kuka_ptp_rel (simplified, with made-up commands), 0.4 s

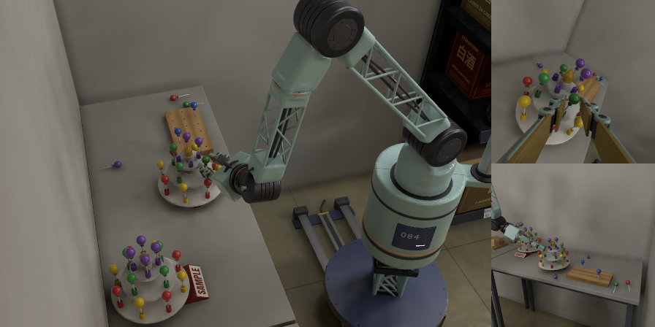R joints 58 37 129 -88 61 145, 99 -676 157, -70 -53 -48, -69 66 30, 34. Torso joints 50. Base. Camera 1372 -430 1397, -72 -7 -69, -11 99 0

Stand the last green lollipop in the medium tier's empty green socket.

PTP_REL {A1 -1.29, A2 -3.74, A3 -0.82, A4 5.51, A5 0.61, A6 -4.77}
